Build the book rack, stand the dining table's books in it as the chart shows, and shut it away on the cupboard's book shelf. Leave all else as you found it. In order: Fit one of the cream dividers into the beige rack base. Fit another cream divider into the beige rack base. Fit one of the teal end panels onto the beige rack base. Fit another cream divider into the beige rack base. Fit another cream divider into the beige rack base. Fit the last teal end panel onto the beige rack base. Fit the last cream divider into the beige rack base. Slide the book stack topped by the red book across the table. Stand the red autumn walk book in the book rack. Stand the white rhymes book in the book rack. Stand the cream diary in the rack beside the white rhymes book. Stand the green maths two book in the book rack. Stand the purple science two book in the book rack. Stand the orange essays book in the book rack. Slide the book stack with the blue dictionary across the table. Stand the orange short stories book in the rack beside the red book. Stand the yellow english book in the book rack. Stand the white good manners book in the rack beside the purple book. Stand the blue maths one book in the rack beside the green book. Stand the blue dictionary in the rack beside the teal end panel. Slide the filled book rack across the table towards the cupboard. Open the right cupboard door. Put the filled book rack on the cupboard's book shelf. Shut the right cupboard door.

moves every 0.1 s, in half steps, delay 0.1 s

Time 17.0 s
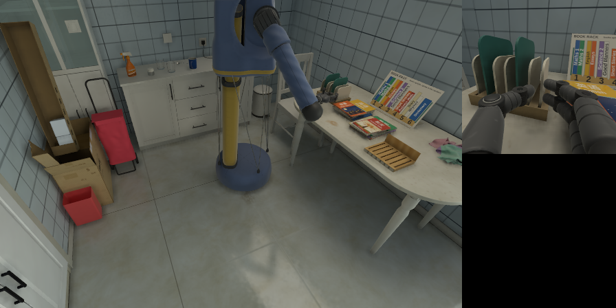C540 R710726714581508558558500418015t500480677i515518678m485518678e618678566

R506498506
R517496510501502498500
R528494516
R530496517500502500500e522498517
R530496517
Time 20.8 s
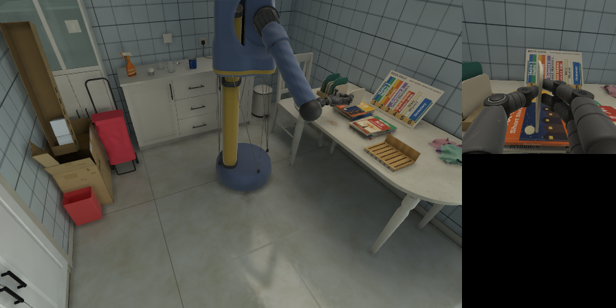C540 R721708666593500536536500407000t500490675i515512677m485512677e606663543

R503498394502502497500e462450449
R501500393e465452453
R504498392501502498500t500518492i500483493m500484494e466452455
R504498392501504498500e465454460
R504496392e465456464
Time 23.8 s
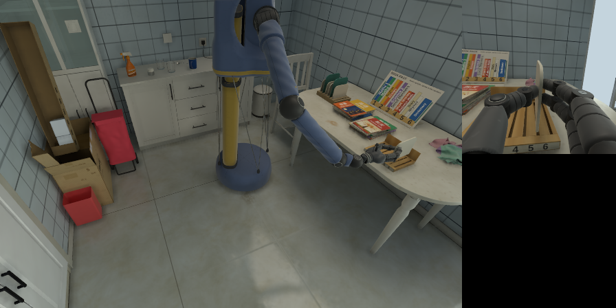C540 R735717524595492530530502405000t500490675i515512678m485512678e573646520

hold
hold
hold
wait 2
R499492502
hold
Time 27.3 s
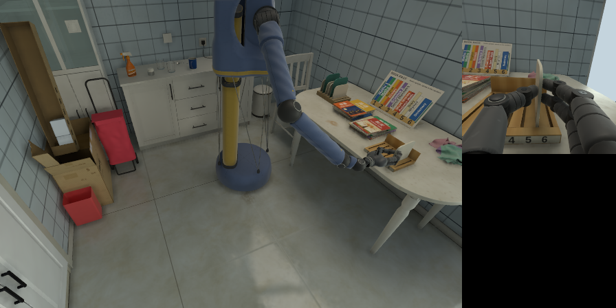C540 R739724525594497535535500406003t500488677i515513678m485513678e573654524

Rt500497499i500504500m500504500
Ri500504500
Rt500496500i500502500m500502500
hold
Rt500497501
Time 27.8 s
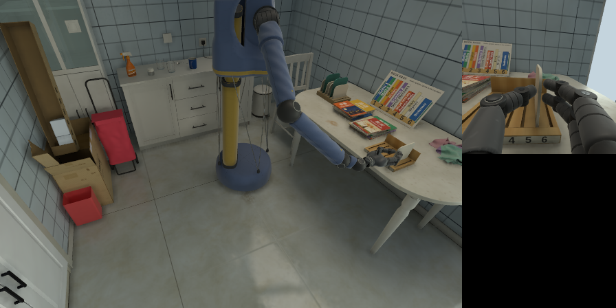C540 R738724525594497535535499406011t500483676i515517678m485517678e572654525

hold
hold
Rt500499500e500512509
R481496496e484514507
R457496487e461514503
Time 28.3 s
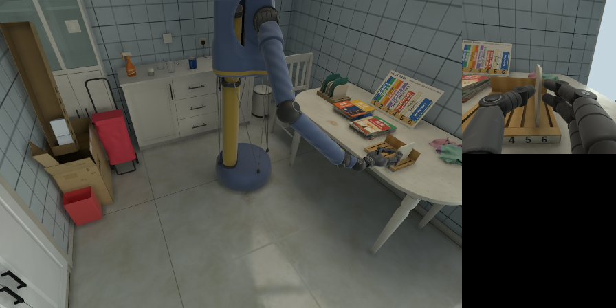C540 R738724525594497535535499406014t500481677i515517678m485517678e572654525

R441494499e441510499
R438490532e438502495
R444486563e445492492
R449486586
R451486599
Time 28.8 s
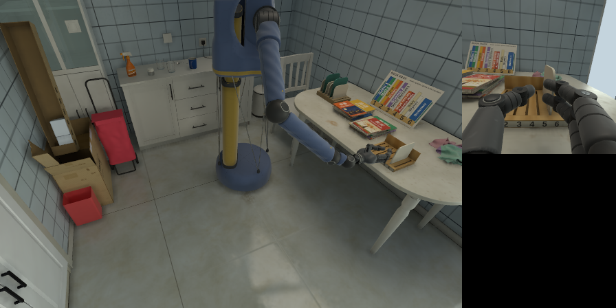C540 R724723532594498534534500406014t500481677i515517678m485517678e557653522

R451486603
R451486603e472486493
R450486605
R453486604
R456488606
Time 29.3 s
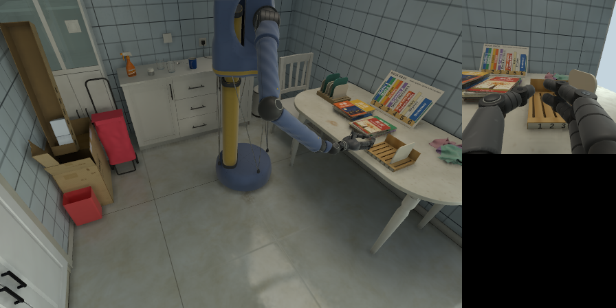C540 R711720558594498534534500406014t500481677i515517678m485517678e547648519

R464488608500496500500
R477492611e496512507
R487496612499494502500
R496496613497492501500
R501498613499492502500
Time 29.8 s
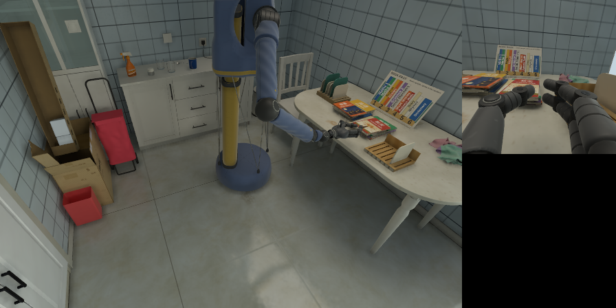C540 R704718587593499536536499407014t500481677i515517678m485517678e544650521

R502496614499492502500
R502498614499492502500e518536521
R502498614499492502500e521538523
R503498612498492503500e522540526
R502498614498492503500e520542530
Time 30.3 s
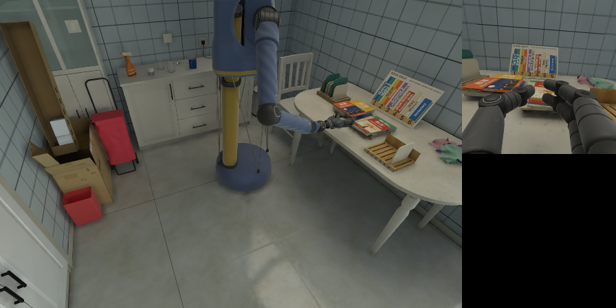C540 R705719616591500542542499409014t500481677i515517678m485517678e548661527

R502496614499492502500e523544533
R501498616499494502500e523548536
R503498612498494503500
R502498614498492503500
R502496614499492502500
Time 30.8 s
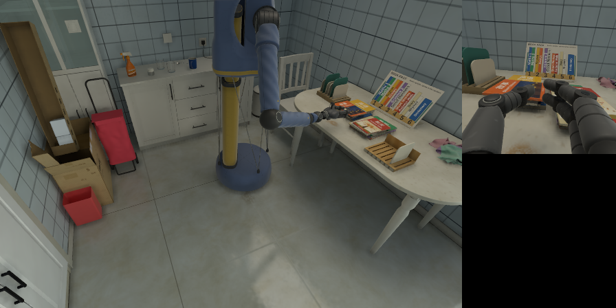C540 R706719646588503547547499412014t500481677i515517678m485517678e553674537

R501498613499494502500e529546546
R502498614499494502500
R503498612498492503500
R502498614498492503500
R502498611498494503500e533542555
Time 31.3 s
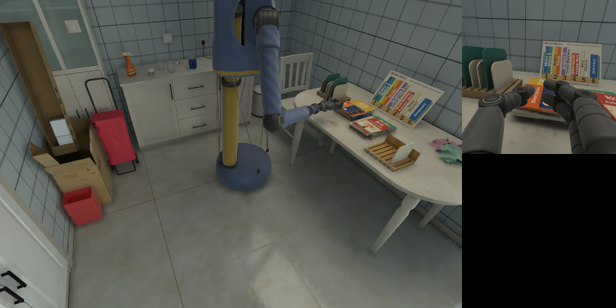C540 R707719676585505552552499415014t500481677i515517678m485517678e561688551

R501500613499494502500e536542559
R503500612499492502500e536540562
R502504611e534540565
R502508598499496502500e528536564
R502514586e520534562
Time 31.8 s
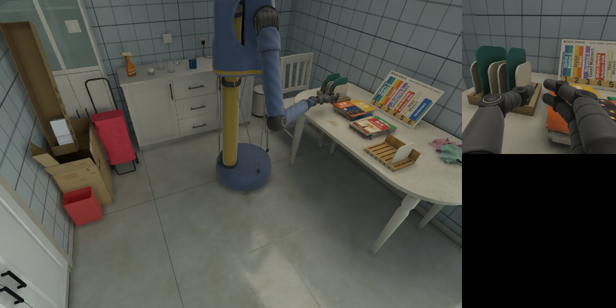C540 R707720705583506556556500417014t500481677i515517678m485517678e569699569

R502514570e513528554
R501512556e510522543
R499508538e508514530
R500506525
R498502515
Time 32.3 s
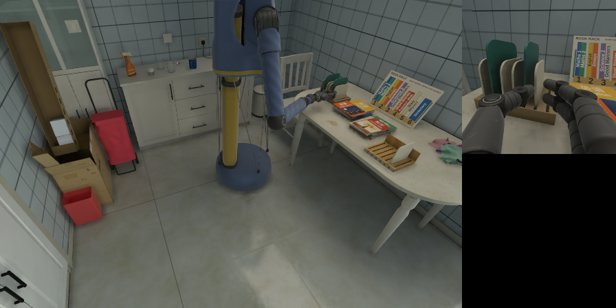C540 R708724719582507556557500418014t500481677i515517678m485517678e573707582

R500498509
R498498503
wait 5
R499498502
R501500503
hold
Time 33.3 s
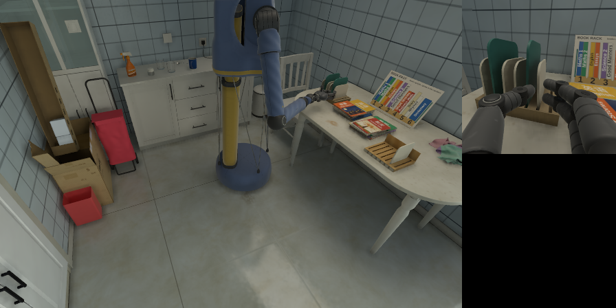C540 R708724721582507557557500418014t500481677i515517678m485517678e573707584

hold
hold
R508498509
R521500516
R527500522
R525502521
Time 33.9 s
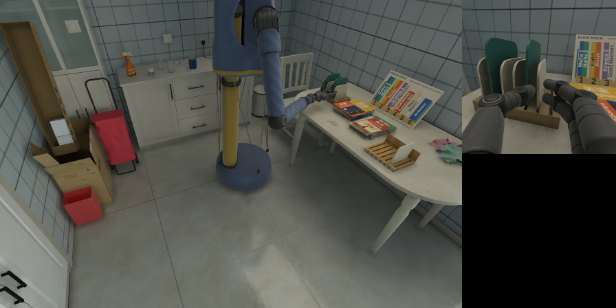C540 R709724722582507557557500418014t500481677i515517678m485517678e575708586

R525500521
R524498518
R514498512
Rt500498501
R498498503t500497501
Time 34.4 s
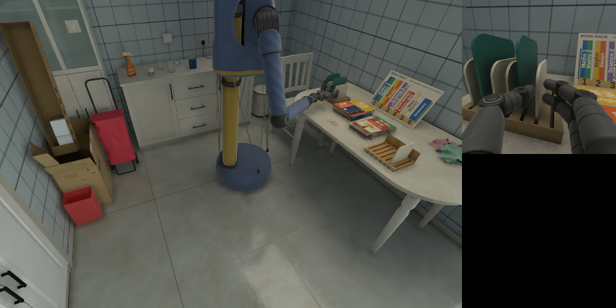C540 R716725726582507557557500418012t500483676i515517678m485517678e579709591

Rt500503501i500495500m500495500
hold
Rt500504501i500494500m500495500
Rt500505500i500494500m500495500
Rt500501500i500494500m500499500
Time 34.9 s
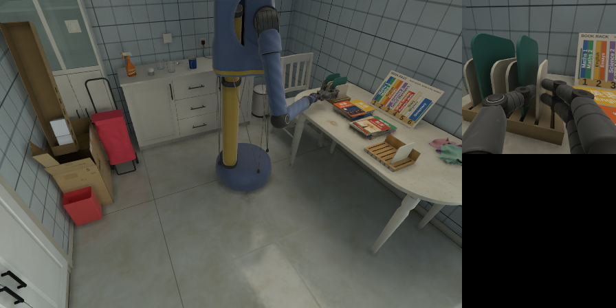C540 R716725727582507557557500418005t500485677i515513678m485513678e579709592

Rt500508496i500494497m500494497
Rt500517492i500489494m500488494
Rt500523488i500484491m500483492
Rm500484493
Rm500484493
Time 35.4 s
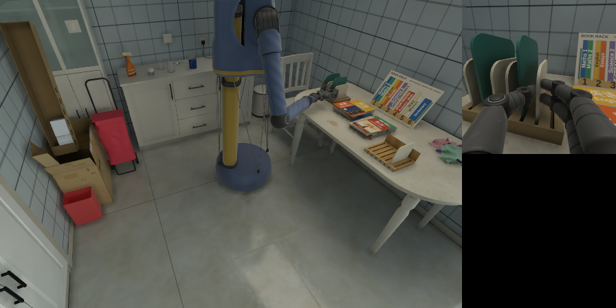C540 R716725727582507556557500418001t500487676i515511678m485511678e579710592

hold
hold
R498470503e510494490
R497442501500502500500e511492485
R498432492501508498500
R495440481502514497500
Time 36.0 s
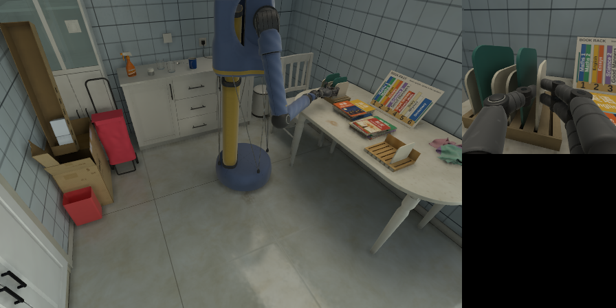C540 R716718726583507555555500417000t500488676i515511678m485511677e580709590

R489450466503524495500
R489462450503530495500
R494476425501524494500e457504494
R499486403501514494500e472482448
R502496391t500519491i500482492m500483493e477468418
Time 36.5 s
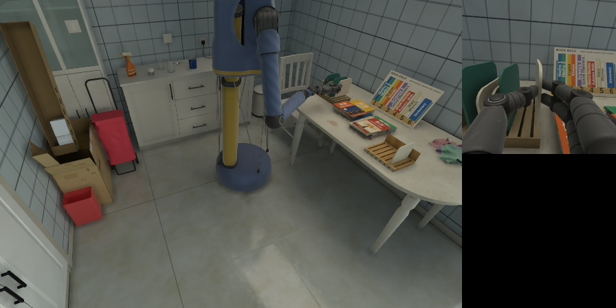C540 R715708715592504540540500408000t500489675i515511678m485511678e571712593

R505498390502502497500e479462415
R504498392502502497500e481458416
R504498392e479456419
R504500392501502498500e478454421
R503498394502502497500e480452425
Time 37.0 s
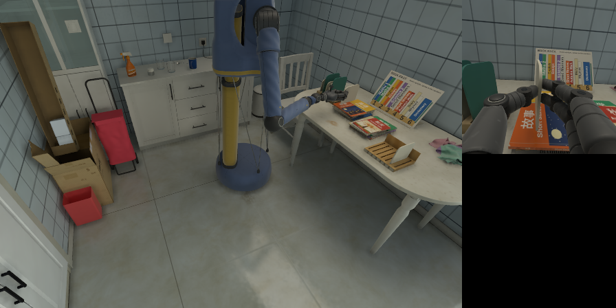C540 R717708683593502537537500407000t500489675i515511678m485511678e566702571

R504498392e481450427
R505498393501502498500e479448431
R505498393501504498500e481448436
R504500392e480448438
R504498392500502496500e481448441
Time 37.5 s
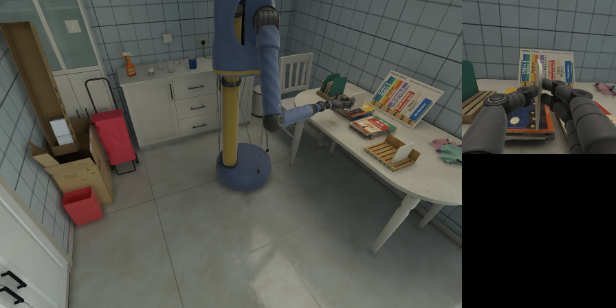C540 R719708657594500535535501406000t500489675i515511678m485511678e561688552

R504498392e482448446
R504498392502502497500e482448451
R503500394e483450453
R504496392501504498500e485450457
R505498393e486452460
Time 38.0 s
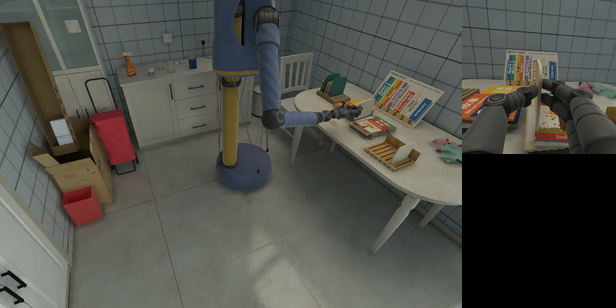C540 R720709625594497534534501406000t500489675i515511678m485511678e556674538

R505496393502502497500e487456465
R504498392502502497500e488460468
R504498392e488462473
R504498392499504497500e490464476
R504496392e491468479
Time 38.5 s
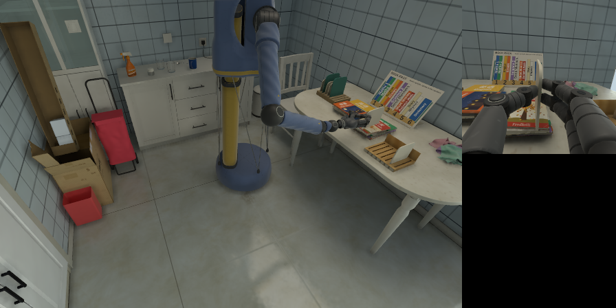C540 R722709596594496533533501406000t500489675i515511678m485511678e553662528

R503498394501502498500e495472481
R503498394502502497500e497476485
R504496392
R505496393501504498500
R506498396501504498500
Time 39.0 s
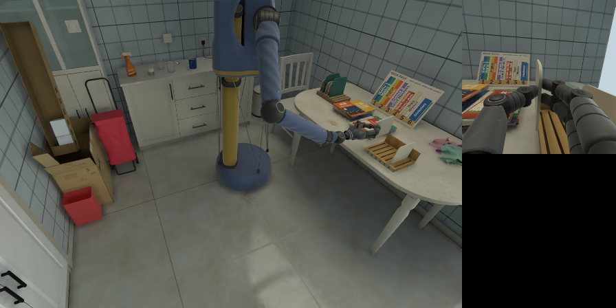C540 R724710567595494532532501405000t500489675i515511678m485511678e551654522

R510502397
R515510405501502498500i500481491m500482492e518510505
R522516416e526518510
R524520429e531526515
R523518439e530528517
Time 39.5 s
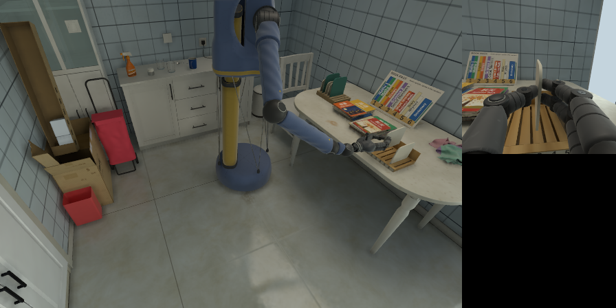C540 R729713541595492530531502405000t500489675i515511678m485511678e554653522

R518516453e525524516
R514508467e524520514
R508506477
R504500489
R500500496
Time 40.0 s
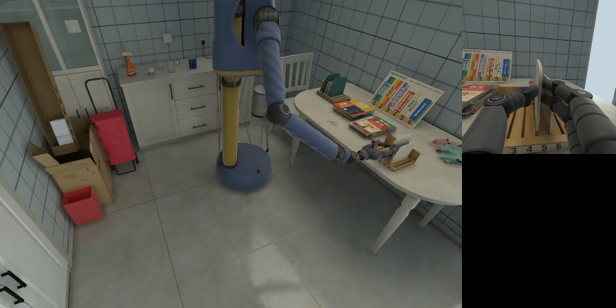C540 R733717531595492530530502405000t500489675i515511678m485511678e559657525

R500496500t500518492
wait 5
R498494503
hold
hold
hold
R507506508499494497500
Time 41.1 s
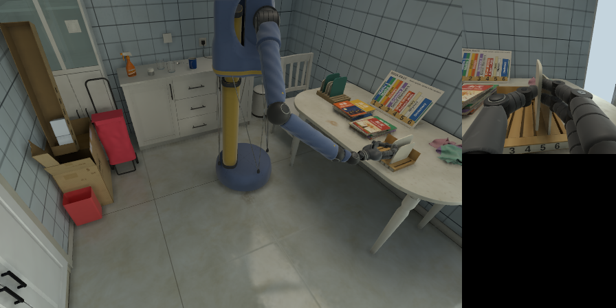C540 R733717531595493530530502405000t500489676i515511678m485511678e560657525

R513516514498488495500
R511522513
R502520505
R493516501499500502500
R490510497497500505500
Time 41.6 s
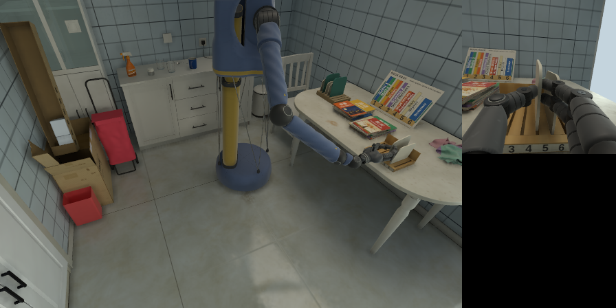C540 R735722533593491535535501406000t500489676i515511678m485511678e564662529

R496506500495500509500
R503500504494500510500
R503498504497500510500
hold
hold
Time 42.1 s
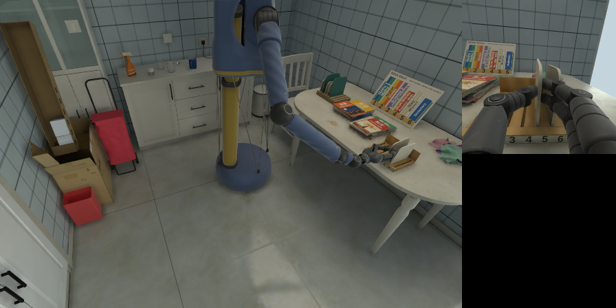C540 R735724532594498535535500406000t500489676i515511678m485511678e564658526

hold
hold
Rt500509496i500490496m500490496
Rt500500499i500499500m500499500
R497496501t500499500i500501500m500501500
Rt500498500i500503500m500503500
